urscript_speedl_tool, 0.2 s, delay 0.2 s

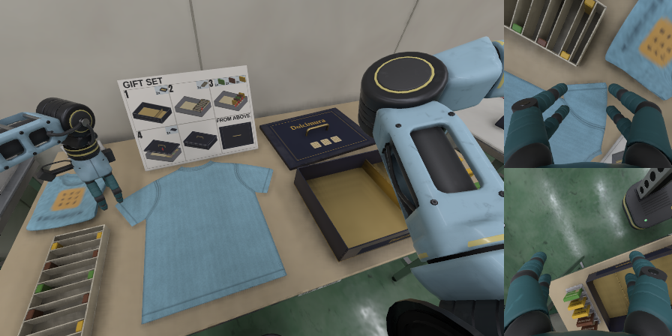R 522 263 176, 16 96 -23, -97 19 13, 112, tips 19 -66 131, 19 66 131, -19 66 131, -19 -66 131. L -385 451 338, -10 99 -10, -71 0 71, 56, tips 19 36 131, 19 -36 131, -19 -36 131, -19 36 131. Base. Head -17 46. Camera 554, 0 72 69, 100 0 0

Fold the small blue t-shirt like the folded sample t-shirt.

speedl(in_tool([0.086, -0.025, -0.174, 1.02, 0.21, 1.69]), a=5) # right
rq_move(0) # right
set_thumb([0.000, 0.000, 0.000]) # right
set_index([0.000, 0.000, 0.000]) # right
set_middle([0.000, 0.000, 0.000]) # right
set_ring([0.000, 0.000, 0.000]) # right
speedl(in_tool([0.000, 0.000, 0.000, 0.00, 0.00, 0.00]), a=5) # left
rq_move(126) # left
set_thumb([0.000, 0.000, 0.000]) # left
set_index([0.000, 0.000, 0.000]) # left
set_middle([0.000, 0.000, 0.000]) # left
set_ring([0.000, 0.000, 0.000]) # left
set_base([0.000, 0.000, 0.00])
set_head([0.00, 0.00])
